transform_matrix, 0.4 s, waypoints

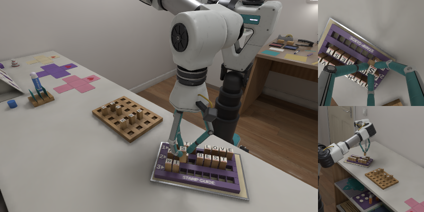R 641 67 111, 0 1 -100, 46 -89 -1, 16, tips 0 -12 199, 14 8 200, -13 7 200. Base. Camera 950 221 477, -66 -51 -56, -61 79 0
matrix: 0.888 0.459 -0.001 0.641 0.459 -0.888 0.008 0.067 0.003 -0.008 -1.000 0.111; gripper: 0.016; thumb: 0.000 -0.012 0.199; index: 0.014 0.008 0.200; middle: -0.013 0.007 0.200
base: 0.000 0.000 0.000

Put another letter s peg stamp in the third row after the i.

matrix: 0.905 0.425 0.008 0.643 0.425 -0.905 0.006 0.073 0.010 -0.002 -1.000 0.110; gripper: 0.001; thumb: 0.000 -0.010 0.198; index: 0.006 0.006 0.197; middle: -0.005 0.005 0.197
